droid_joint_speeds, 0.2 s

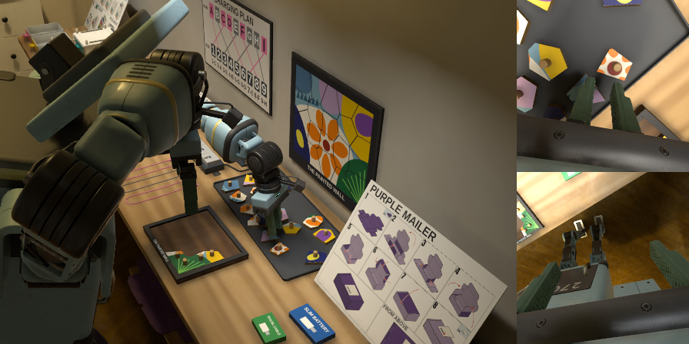R joints 3 136 59 123 147 -91 63, 256 -201 1294, 1 0 -100, 0 -100 0, 110. L joints 88 39 -91 93 74 -69 12, 513 182 867, 11 -12 -99, -70 -72 1, 21. Torso joints 483. Base. Camera 188 -1056 1873, 19 82 -54, 97 -22 0

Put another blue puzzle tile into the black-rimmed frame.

[-0.01, 0.00, -0.01, 0.00, -0.01, 0.01, 0.00, 0.00, 0.06, -0.49, 0.10, -1.22, 0.25, 0.22, -0.43, 0.81, 0.002, 0.000, 0.000, 0.00]
